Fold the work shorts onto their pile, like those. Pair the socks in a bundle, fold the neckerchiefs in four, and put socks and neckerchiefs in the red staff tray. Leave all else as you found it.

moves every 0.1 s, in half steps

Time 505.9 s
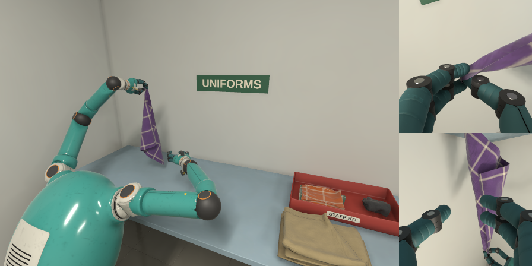C518 R464625533460509591408500460036t500473646i512526647m488526647e503618408 L415539590544521588461592498000t500505646i512497646m488496648e333576549

B500476499
B500473499
B501471499
B501469499
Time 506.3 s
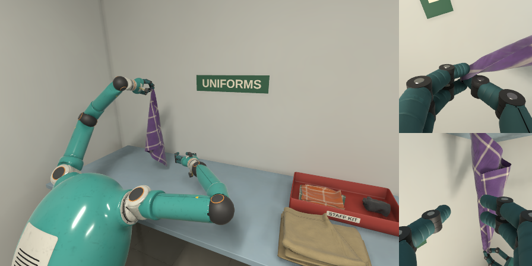C518 R473625529460509591408500460036t500473646i512526647m488526647e514618402 L425539585544521587461592498000t500505646i512497646m488496648e344576544

B501466499
B501465499
B501464499
B501462499
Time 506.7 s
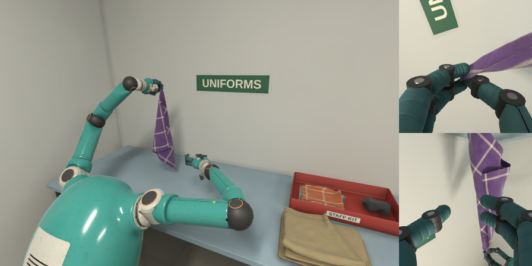C518 R489625521461509591408500460036t500473646i512526647m488526647e527618396 L441539578544521587461592498000t500505646i512497646m488496648e358576538

B501461499
B501461499
B501461499
B501461499
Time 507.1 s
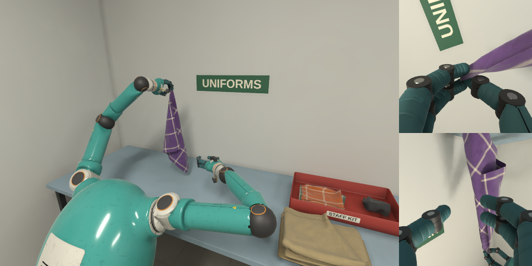C518 R505625514461509592408500461036t500473646i512526647m488526647e543618388 L457539570545521587461592498000t500505646i512497646m488496648e374576531

B501461498
B500462498
B500463499
B501464499
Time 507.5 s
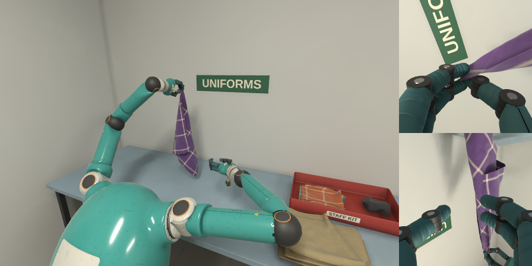C518 R520625506461509592408500461036t500473646i512526647m488526647e557618380 L472539563545521587461592498000t500505646i512497646m488496648e389576524

B501465499
B501467499
B501469499
B501471499
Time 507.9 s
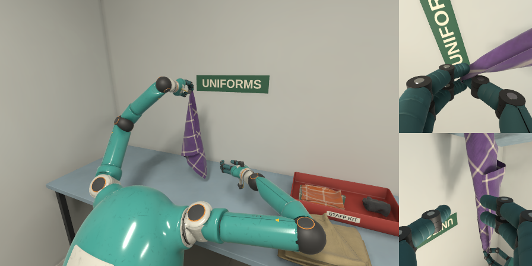C518 R532625500462509592408500461036t500473646i512526647m488526647e570618373 L485539557545521587461592498000t500505646i512497646m488496648e403576518

B501473499
B501476500
B500479500
B500482499
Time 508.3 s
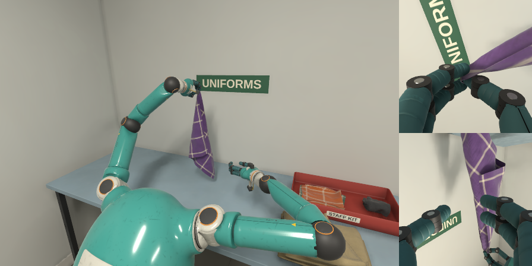C518 R542625495462509592408500462036t500473646i512526647m488526647e580618368 L495539552545521587461592498000t500505646i512497646m488496648e412576513

B500485499
B500488500
B500491500
B501495500
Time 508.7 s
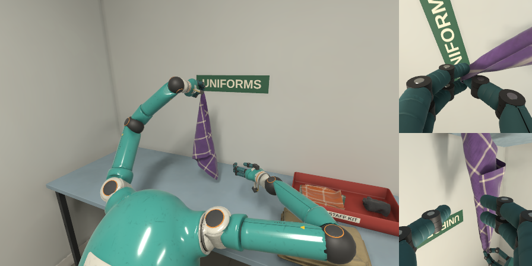C518 R547625493462509592408500462036t500473646i512526647m488526647e585618366 L500539550545521587461592498000t500505646i512497646m488496648e417576510

hold
hold
hold
hold
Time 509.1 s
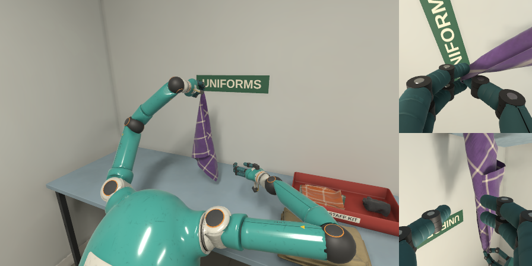C518 R547625493462509592408500462036t500473646i512526647m488526647e585618366 L500539550545521587461592498000t500505646i512497646m488496648e418576511

hold
hold
hold
hold
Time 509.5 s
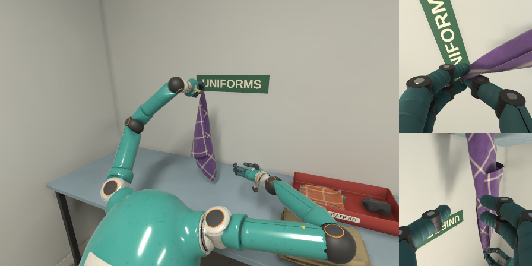C518 R547625493462509592408500462036t500473646i512526647m488526647e585618366 L500539550545521587461592498000t500505646i512497646m488496648e418576510

hold
hold
hold
hold
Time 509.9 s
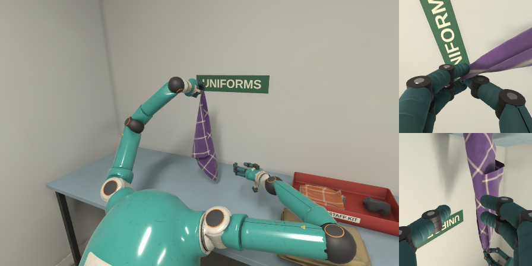C518 R547625493462509592408500462036t500473646i512526647m488526647e585618366 L500539550545521587461592498000t500505646i512497646m488496648e418576510

hold
hold
hold
hold
